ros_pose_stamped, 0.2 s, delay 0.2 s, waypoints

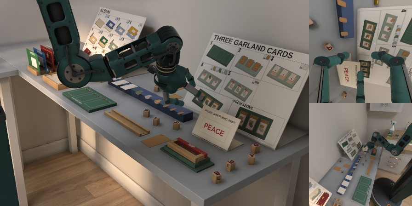R 499 -47 973, 73 12 -67, 66 -39 64, 64, tips 0 -41 152, 35 20 152, -35 20 153. Base. Camera -149 -966 1406, 45 81 -38, 87 -49 0
pose: {position: {x: 0.4992, y: -0.0468, z: 0.9727}, orientation: {x: 0.749, y: 0.525, z: 0.365, w: 0.175}}
gripper: {position: 0.0639}
thumb: {thumb_x: 0.0000, thumb_y: -0.0405, thumb_z: 0.1520}
index: {index_x: 0.0346, index_y: 0.0200, index_z: 0.1524}
middle: {middle_x: -0.0349, middle_y: 0.0201, middle_z: 0.1527}
base: {forward: 0.0000, left: 0.0000, turn_left: 0.000}

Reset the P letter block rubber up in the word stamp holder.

pose: {position: {x: 0.4990, y: -0.0390, z: 0.9684}, orientation: {x: 0.515, y: 0.771, z: 0.289, w: 0.237}}
gripper: {position: 0.0631}
thumb: {thumb_x: 0.0000, thumb_y: -0.0406, thumb_z: 0.1520}
index: {index_x: 0.0345, index_y: 0.0203, index_z: 0.1524}
middle: {middle_x: -0.0348, middle_y: 0.0205, middle_z: 0.1526}
